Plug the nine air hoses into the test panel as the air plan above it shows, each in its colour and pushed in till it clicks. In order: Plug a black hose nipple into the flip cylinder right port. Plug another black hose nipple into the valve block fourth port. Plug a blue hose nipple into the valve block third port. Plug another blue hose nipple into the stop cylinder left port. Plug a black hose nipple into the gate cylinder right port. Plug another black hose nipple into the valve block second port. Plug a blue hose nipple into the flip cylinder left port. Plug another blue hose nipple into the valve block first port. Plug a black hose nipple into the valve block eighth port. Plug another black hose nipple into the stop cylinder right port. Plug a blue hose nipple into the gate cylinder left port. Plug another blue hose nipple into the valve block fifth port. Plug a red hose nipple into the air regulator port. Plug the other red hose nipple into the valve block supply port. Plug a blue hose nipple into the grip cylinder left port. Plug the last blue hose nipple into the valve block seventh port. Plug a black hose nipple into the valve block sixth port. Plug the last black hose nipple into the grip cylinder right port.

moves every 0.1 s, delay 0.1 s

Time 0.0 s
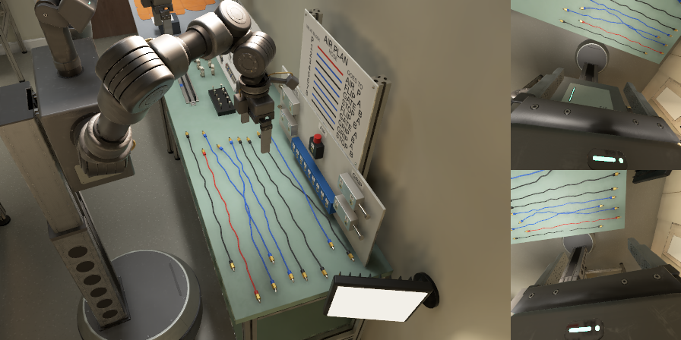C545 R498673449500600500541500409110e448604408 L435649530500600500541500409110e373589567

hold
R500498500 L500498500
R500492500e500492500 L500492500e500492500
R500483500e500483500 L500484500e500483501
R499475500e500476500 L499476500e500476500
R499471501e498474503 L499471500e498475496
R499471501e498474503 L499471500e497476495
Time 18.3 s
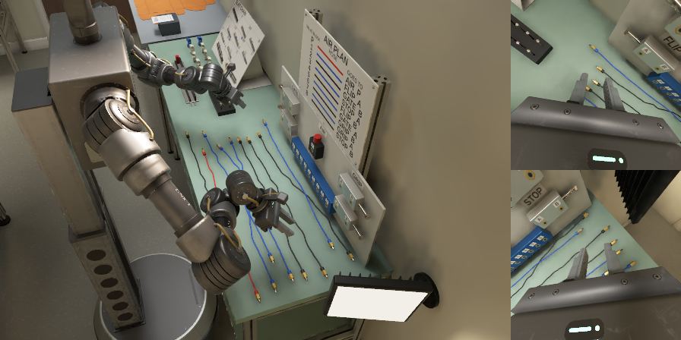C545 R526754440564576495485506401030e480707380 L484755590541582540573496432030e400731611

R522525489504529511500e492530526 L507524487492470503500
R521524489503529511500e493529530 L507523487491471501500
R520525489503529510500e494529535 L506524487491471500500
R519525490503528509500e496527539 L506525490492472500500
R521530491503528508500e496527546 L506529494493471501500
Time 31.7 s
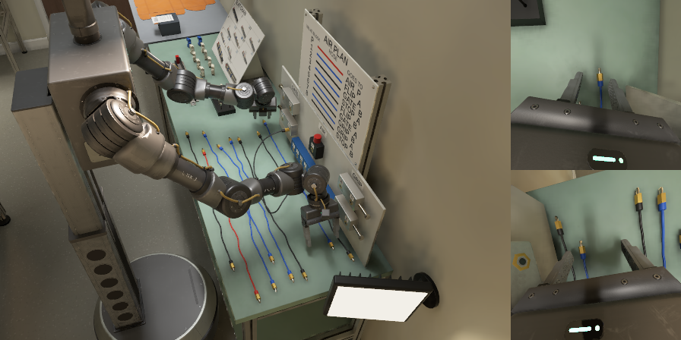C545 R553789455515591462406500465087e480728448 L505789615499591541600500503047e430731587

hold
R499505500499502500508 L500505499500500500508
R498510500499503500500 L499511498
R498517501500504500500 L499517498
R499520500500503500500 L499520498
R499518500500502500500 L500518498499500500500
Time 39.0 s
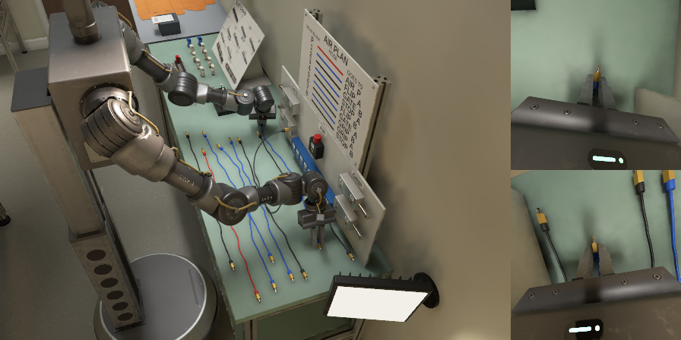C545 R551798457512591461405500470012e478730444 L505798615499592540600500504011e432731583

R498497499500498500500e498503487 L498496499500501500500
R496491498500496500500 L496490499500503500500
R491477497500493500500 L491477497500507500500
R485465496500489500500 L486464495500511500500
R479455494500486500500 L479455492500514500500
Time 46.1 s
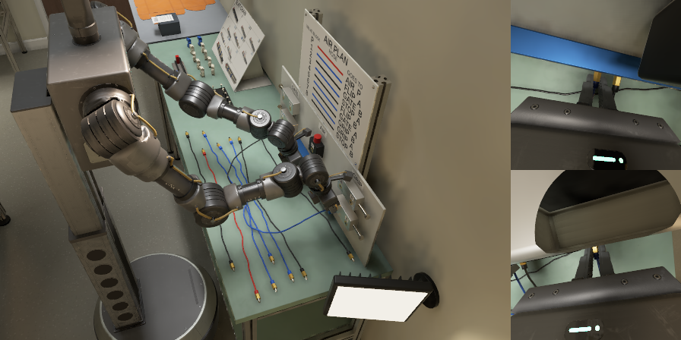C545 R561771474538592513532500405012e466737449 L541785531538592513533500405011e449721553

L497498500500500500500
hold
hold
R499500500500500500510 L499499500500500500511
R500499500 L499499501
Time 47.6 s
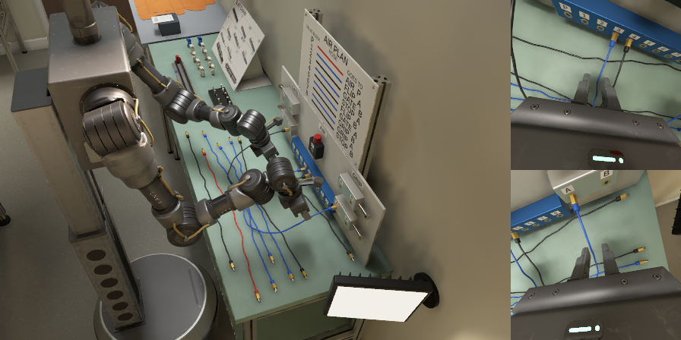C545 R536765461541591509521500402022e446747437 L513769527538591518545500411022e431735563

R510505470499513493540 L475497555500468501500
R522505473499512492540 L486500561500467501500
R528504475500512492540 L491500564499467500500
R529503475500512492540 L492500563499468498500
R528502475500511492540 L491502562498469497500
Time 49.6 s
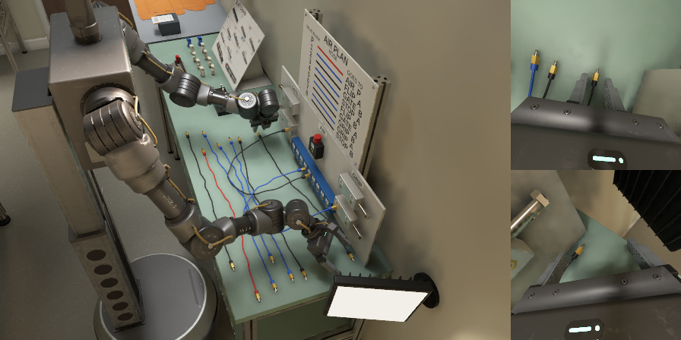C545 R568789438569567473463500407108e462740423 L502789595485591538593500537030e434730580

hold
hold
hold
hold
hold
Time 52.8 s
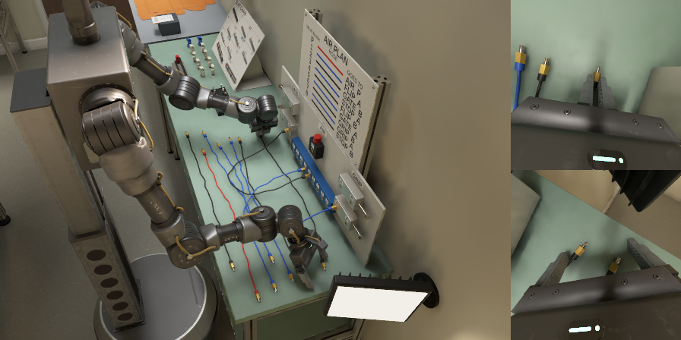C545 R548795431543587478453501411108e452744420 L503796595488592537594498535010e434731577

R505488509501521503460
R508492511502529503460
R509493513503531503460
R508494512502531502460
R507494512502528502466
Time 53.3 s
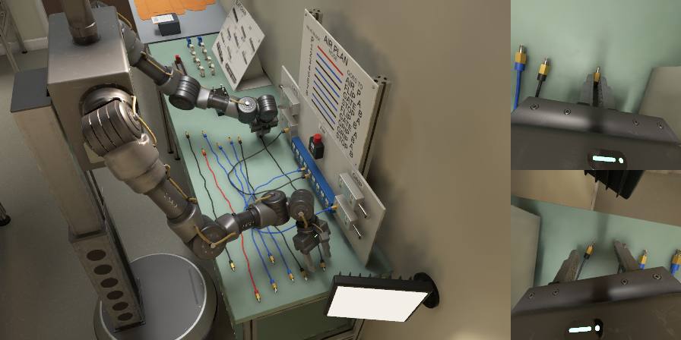C545 R550790436529590467423501436056e465739423 L503796595488592537594498535010e434731577

R504496509501521502500
R503497507501513502500
R502499503501506501500
hold
hold
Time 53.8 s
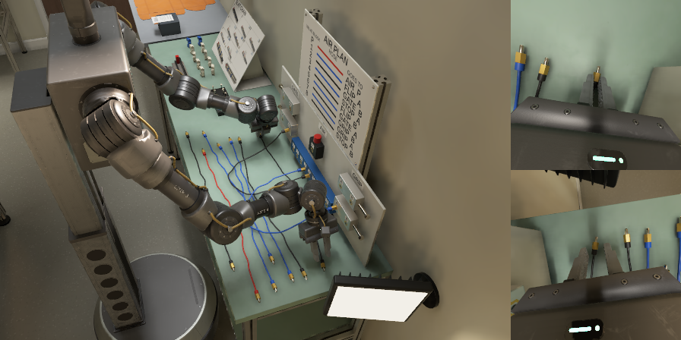C545 R551788439517591463409501458029e475733430 L503796595488592537594498535010e434731577

hold
R501501501
hold
R502502502
hold
R502502502
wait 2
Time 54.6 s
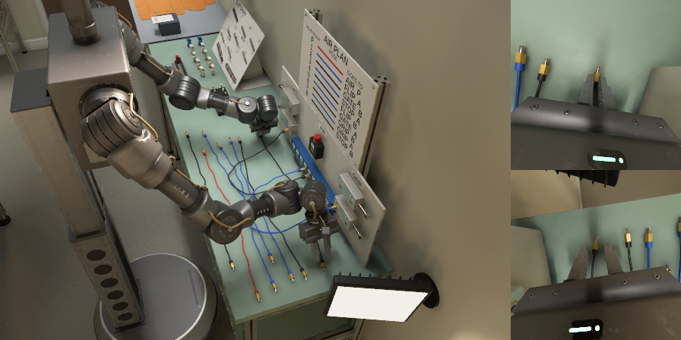C545 R551789439518591463409501458029e475733431 L503796595488592537594498535010e434731577

R502503501499502500500 L498503502501499502515
R502507501499504500500 L498499502501500503500
R503512500499506501500 L498499501501504502500
R502516499500506501500 L499499501502509502500
R501517499500505500500 L498502500502513501500
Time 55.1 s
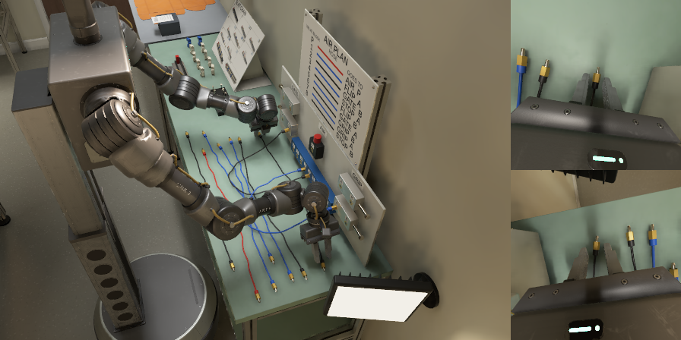C545 R552792439515591461407500463029e476733434 L502796596489592538595499532025e434731577

R500516500 L498502500501514501500
R500512500 L499504500500511501500
R500509500 L500504500500507501500
L500504500
L500503499
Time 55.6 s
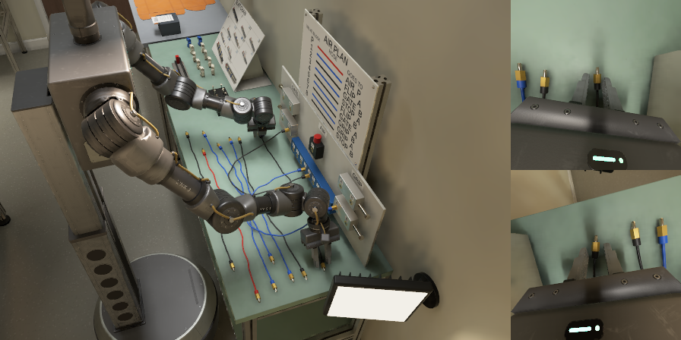C545 R552798439514591461406500467029e476732439 L502797596494591540599500514025e430733579

hold
L500501500
hold
R499502500500500501470 L500501500500500500475
hold
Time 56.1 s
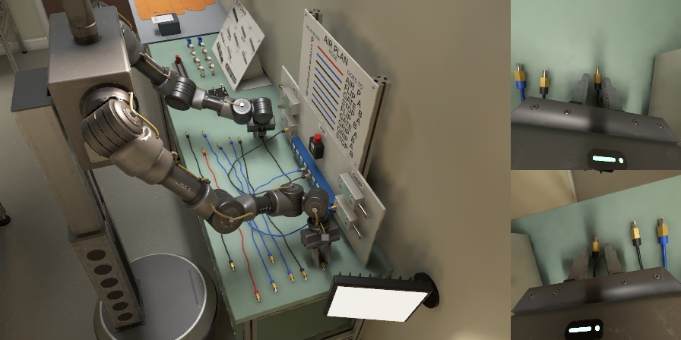C545 R552798439514591461406500466029e476732439 L502798596494591540599500514025e430733579

hold
R499502499
hold
hold
hold
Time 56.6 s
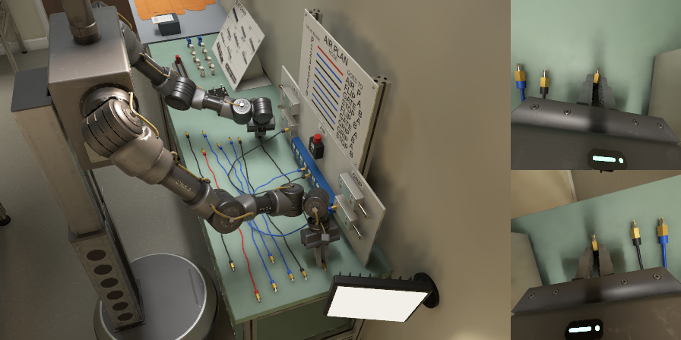C545 R552798439514591461406500466012e476732439 L502798596494591540599500514012e430734579

hold
R500502499500500500500e499501495
Re498502489
Re497502484
Re498502484
Re498501485
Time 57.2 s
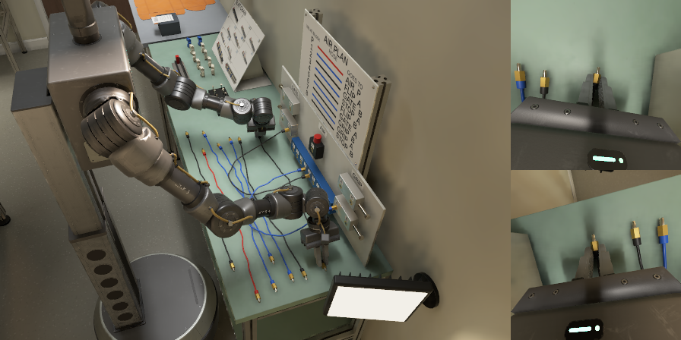C545 R552798439514591461406500466012e476733436 L502798596494591540599500514012e430733579

Re499501486
R499501499 L500500500500501500500
R497496499500498500500 L498495499500502500500
R494488498500496500500 L495487498500504500500
R490474497500492500500 L490474497500508500500
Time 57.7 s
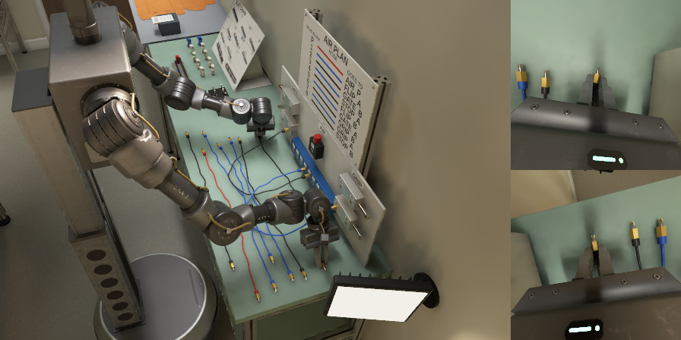C545 R552797439514591461406500465012e475733430 L502797595495591540599500512012e429734580

R484463496500489500500 L484463494500512500500
R479455495500486500500 L478456493500514500500
R473453495500484501500e477506464 L473454492500515500500e471505525
R463459494500481501500e469508465 L462460491500516500500
R451466494499480501500e460510465 L451466490500516500500
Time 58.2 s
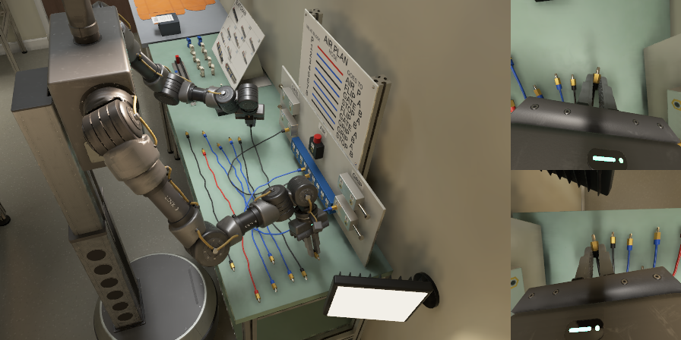C545 R542778437522591466416500446012e467736415 L492778592505591541600499491012e418736590

R441475495499479501500 L441475489500516498500
R436479496499479500500 L435480488499516496500
R434483497500478501500 L432484488499517496500
R437484501500478501500 L437483488500517498500
R445487519500477501500 L452483486501518499500
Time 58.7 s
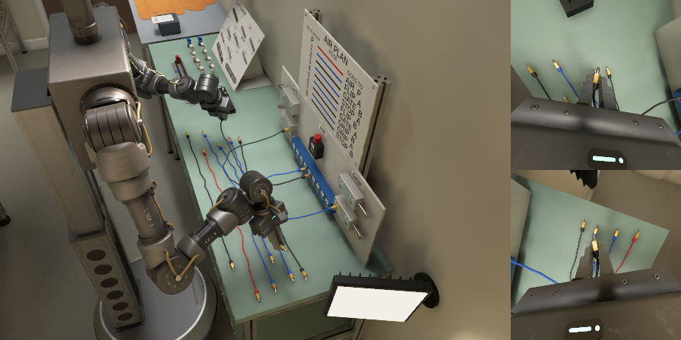C545 R514767435533591476441500420012e445740398 L463767586521591536593493464012e391738603

R459491540500477500500 L474483485501518500500
R480498560500479501500 L501486485501518500500
R497502570500482501500 L522488487501516501500
R507504574500484501500 L534490488501514501500
R508504574501485501500 L535490488501514500500
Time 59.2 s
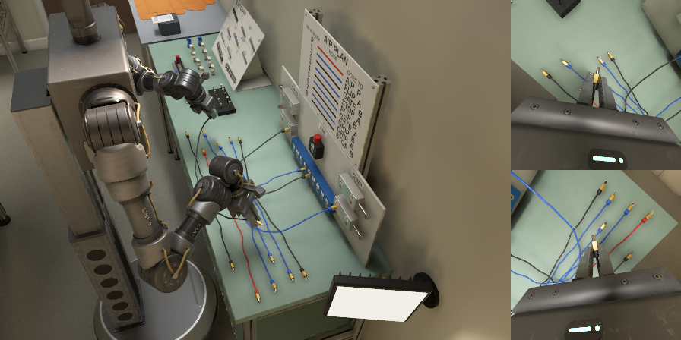C545 R500764457539591487471499404012e441742400 L459759579530590531579494439012e383736607

R507504575501485500500 L534489488501514500500
R506503574501485500500 L532489488501514500500
R506503575501485500500 L533489488501514501500
R508504574501485501500 L534490488501513501500
R510506571501485500500 L536488488501513501500
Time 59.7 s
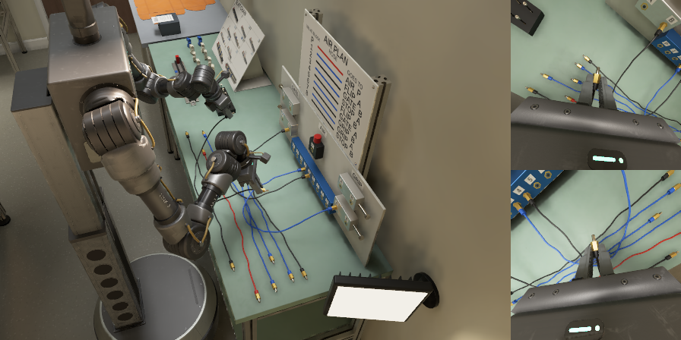C545 R503766493540591497495499400012e452744425 L475754573536590525563496422012e396740598

R514508568502485500500 L538488488501513501500
R520511562504486500500 L542486488501513502500
R526515556506486501500 L546486488501513502500
R531519547508487502500 L549485488501512502500
R534521541509488502500 L550486489501512501500
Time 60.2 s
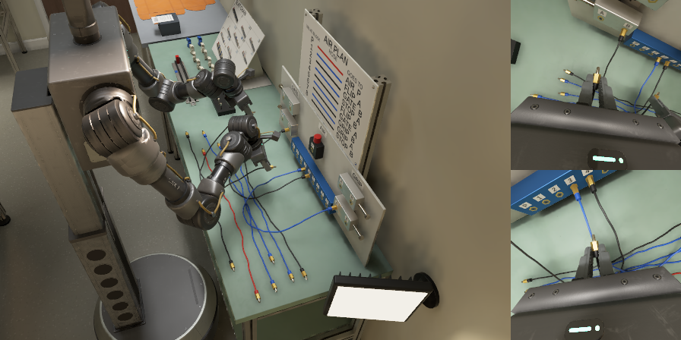C545 R512772523539592510518504402012e458741447 L495749568537591518544499410012e413740585

R533522535508490501500 L547488491500510500500
R530522528506492500500 L540492495500508499500
R524521518504495500500 L529497499
R519519510 L520502503
R515513505 L514503505
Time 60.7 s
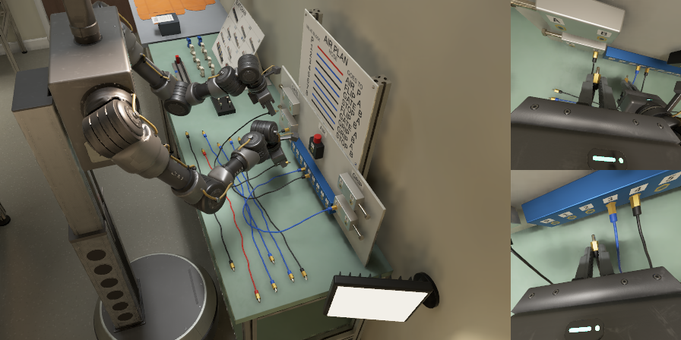C545 R525782537534591524531513406012e462737460 L515745566539591513532500405012e429735574

R513506504 L512502504
R511502503 L510500503500500500500
R508500503 L508500503
R505500501
hold
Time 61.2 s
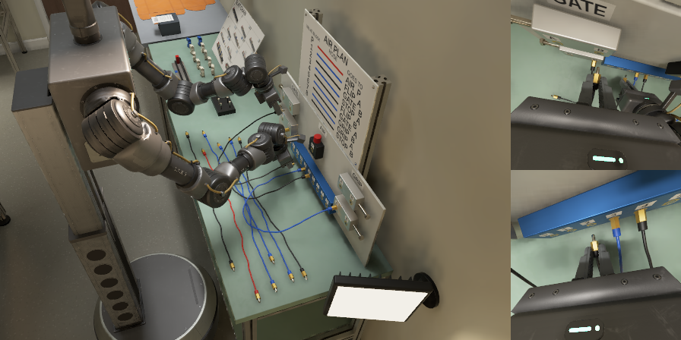C545 R531785539534591525531514406012e465734463 L520746568539591513532500405012e432733572

hold
hold
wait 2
R499499499
R498498499 L500500500
hold
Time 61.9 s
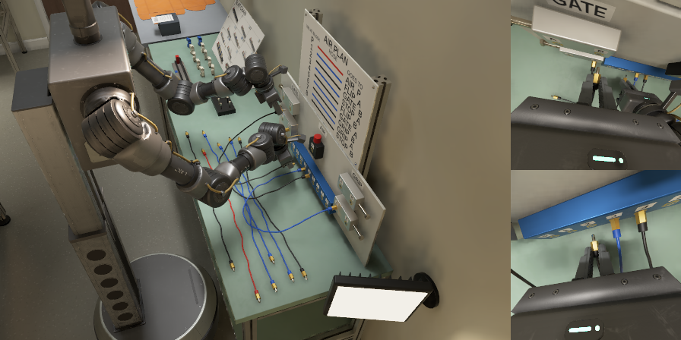C545 R531785539534591525531514406012e466734463 L520746568539591513532500405012e432733572

hold
hold
R503500500 L504500502
R507500500500499499500 L508500505
R510499501 L511500506
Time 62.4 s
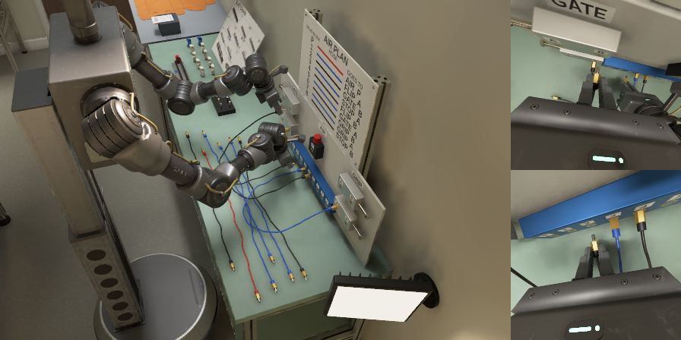C545 R531785538534591525531514406012e465734463 L521746568539591513532500405012e433733572

R510499502 L511500505
R510499503 L511500504
R510500503 L510500504
R509499503 L509500503
R510499502501501499500 L509500503
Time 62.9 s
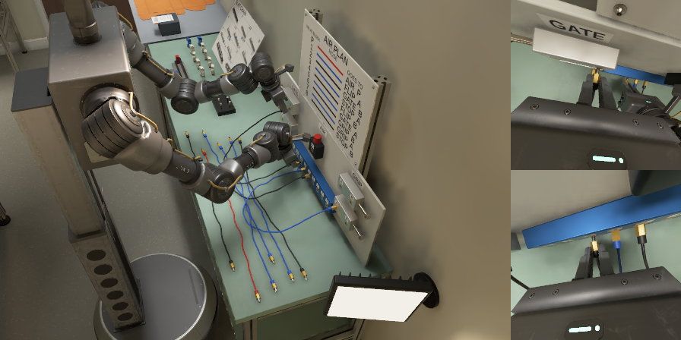C545 R535785539534591525532513406012e468731465 L526746570538591513532500405012e436731571

R509499502 L508500503501500498500
L507500502
hold
hold
R509500502 L508500503
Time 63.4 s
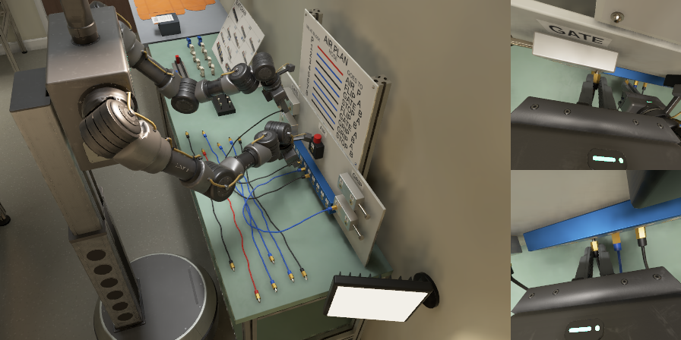C545 R536784540535590525532514406012e469730466 L526746571539591514532500405011e437730571

R511500503 L511501504
R512500503 L512501504
R513500504 L513501504500500498500
L513501504
hold
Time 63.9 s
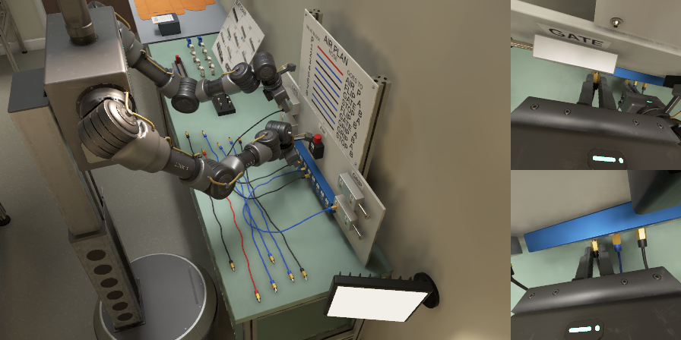C545 R537784540534591525532513406012e470729467 L527745571538591513532500405011e438729570

R509500502501500498500
hold
hold
hold
hold
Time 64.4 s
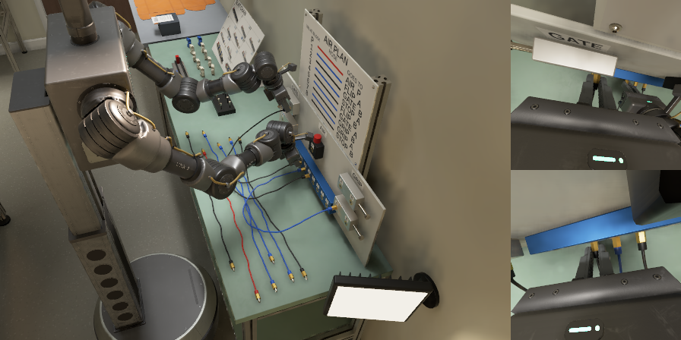C545 R538784540535590525532513406011e471729467 L528745571538592513532500405011e439729570

R503501501500501500500 L503501501500500499500
R498501499 L499500499500500500500
R497501499500500500500 L497500499
hold
L498500498
R497501499 L498500499
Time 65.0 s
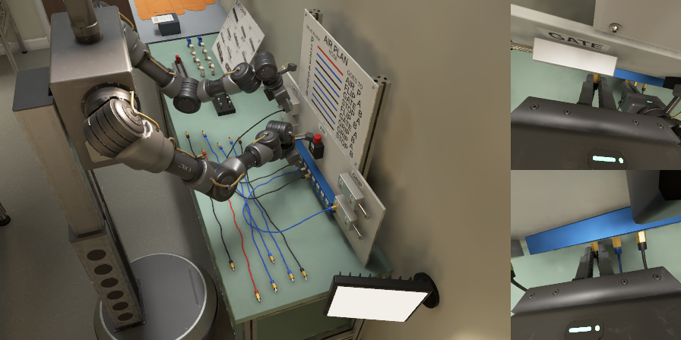C545 R537784540535590525532513406011e470730466 L528745571538591513532500405011e438730571

hold
hold
R498501500500500501511 L499500500500500500511
R499499500500500500500 L500499500
R497494500 L497494499
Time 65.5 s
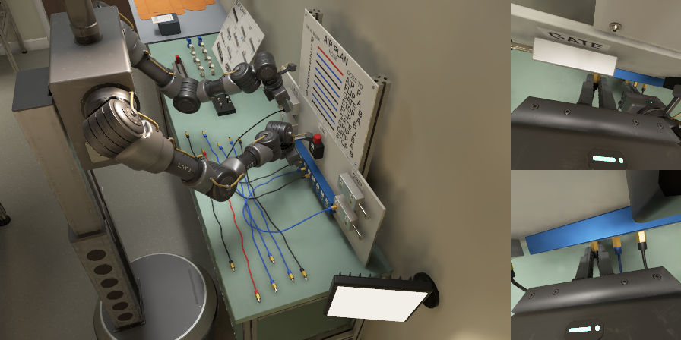C545 R537784540535590525532513406011e470730466 L528745571539591513532500405011e437730571

R492487498499500500500 L493487498
R483479492498501500500 L482482495500499500500
R472474486497502500500 L470482493500498500500
R457473479496505499500 L452491490500495498500
R445475473494508499500 L440500490499493495500
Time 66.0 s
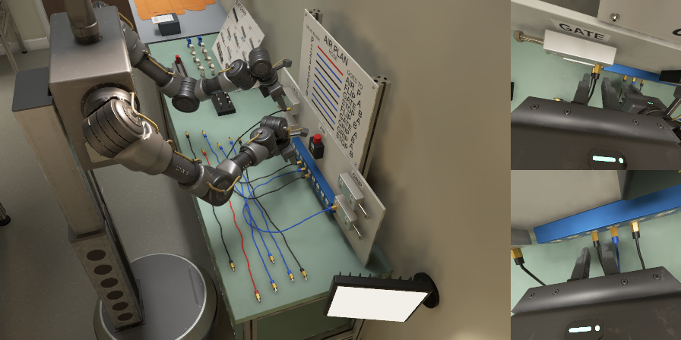C545 R532777537536590523531511406022e466734463 L522740570539591514533500406022e436731573

R441479464493511499500 L432509492497492493500
R446482457493514499508 L431513496496490493508
R461489444494520500500e496508460 L434520506496483495500
R477495433496526500500e497506457 L438525516496475497500
R492500425497530501500e497504454 L445529525495470499500
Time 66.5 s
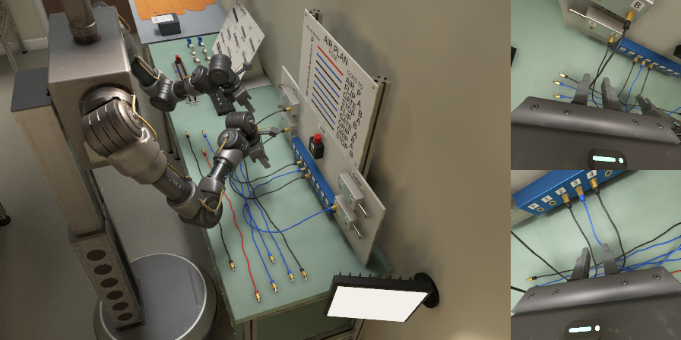C545 R507767519541591507512502401023e460741446 L491743567545587518548493412022e411740588

R500504424499532500500e498502452 L450530529495468500500
R504505424501532500500e495500450 L452531531495467501500
R506505423503531499500 L452531531495467501500
R505505424504530498500 L452530530495467502500
R505506425503530498500 L453529530495467502500
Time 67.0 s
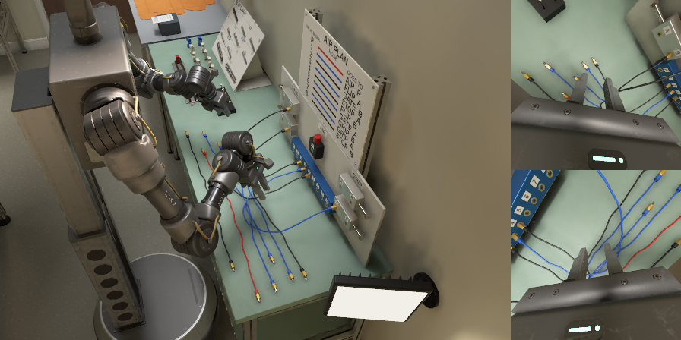C545 R507768483539591487462503408030e457742422 L467757580533589532585486449030e390737605

R505510429502531499500 L455532529496466503500e467493513
R505516438500531500500 L461535526497466504500e474495507
R504524451498530502500 L470539523499468505500
R503530465497527503500 L480539519499471506500
R503533477497523504500 L488538514500475507500
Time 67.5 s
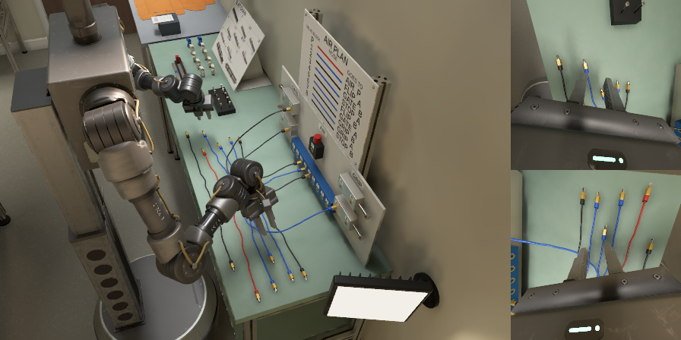C545 R510774451529591472422505438030e451740404 L446773593509592538599489503030e375735609

R503532485497519503500 L493533510500479506500
R502525492498514501500 L496526507501485505500
R501518496499509500500 L498517504501489503500
R500509498 L499509502
hold
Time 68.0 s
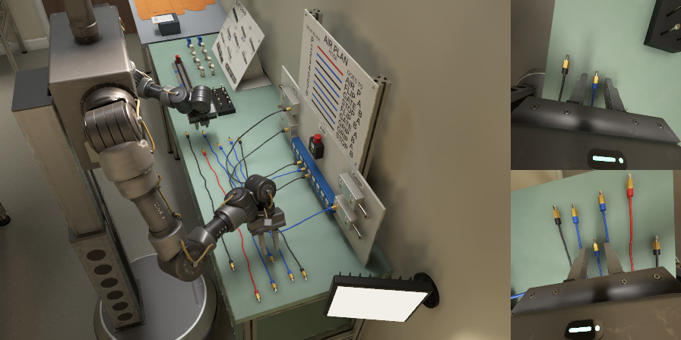C545 R511788444515591461407500463030e452741407 L443788598488592538594498535030e377738603

hold
hold
hold
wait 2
L501500501
hold
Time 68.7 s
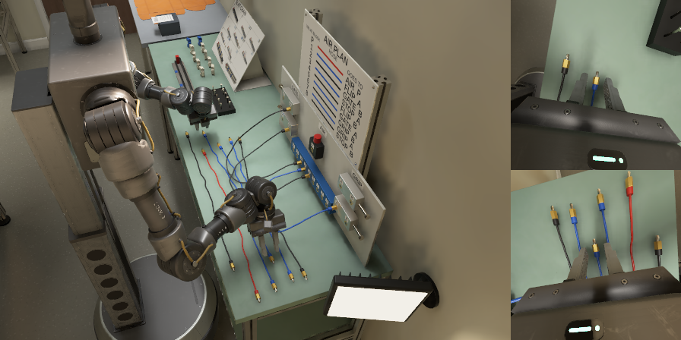C545 R511789444515591461407500464030e451741407 L442789598487592538593498536030e377739603

hold
hold
R500505501501500500495 L502504498500498501495
R501511502 L503510497500497502500
R501518502 L505517496500497502500
R501521502 L504520497500497501500
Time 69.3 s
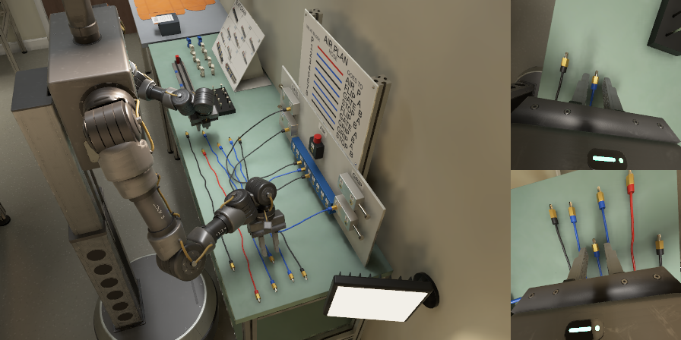C545 R511791444515591462407500464030e451741407 L443791598485591538592499538025e379739601

R500519501 L503518498
R500513501 L501513499
R500506500 L500507499
hold
hold
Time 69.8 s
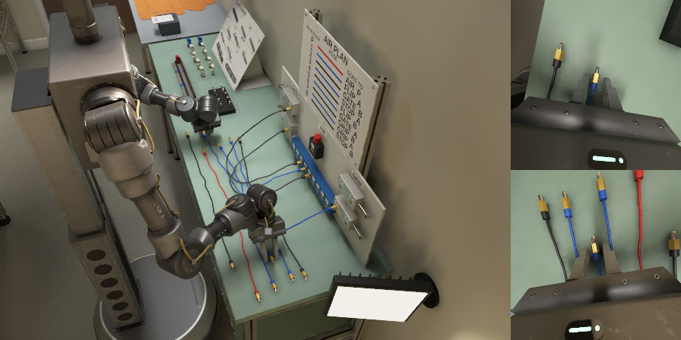C545 R511798445515591462407500464025e450742409 L445798597483591537591500541025e380741598

R500501500500500500475 L500501500499500500475
hold
hold
hold
hold
